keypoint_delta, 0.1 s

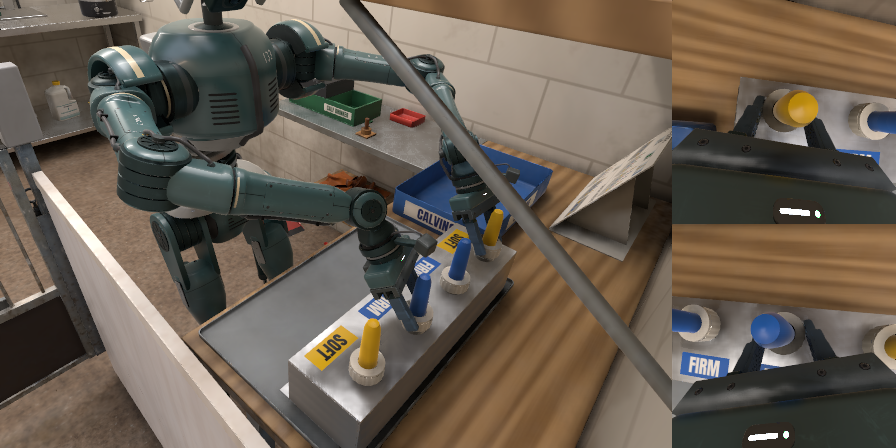R 163 541 509, 50 84 -23, -41 0 -91, 54. L 346 543 709, 37 84 -39, -73 0 -68, 53. Base. Camera 690, 3 58 81, 100 -5 0

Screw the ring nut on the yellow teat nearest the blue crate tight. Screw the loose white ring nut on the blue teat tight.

R513499519492501445458503483 L520500512456501500474499454 B500500500
